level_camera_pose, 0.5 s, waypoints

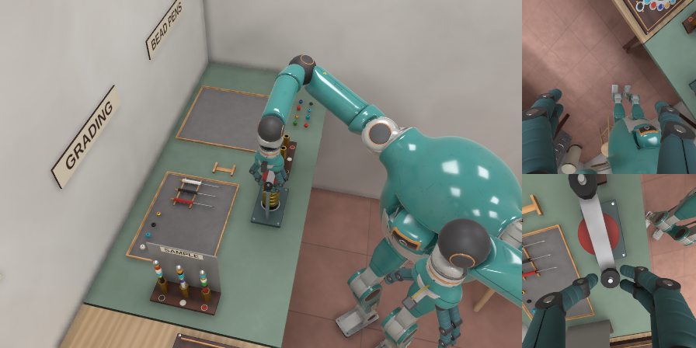R 37 1032 864, -1 100 0, 91 1 -41, 30, tips 0 -24 145, 12 23 146, -12 23 147. L 309 777 345, 0 100 0, -54 0 84, 126, tips 0 75 145, 12 -74 147, -12 -74 147. Base. Camera 1222, 1 75 66, 100 -2 0
R509758466499600500591501459030t500500500i500500500m500500500 L577694336500600500446500584126t500500500i500500500m500500500 B500500500

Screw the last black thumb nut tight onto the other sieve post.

R509758465499600500578500563030t500501500i500500501
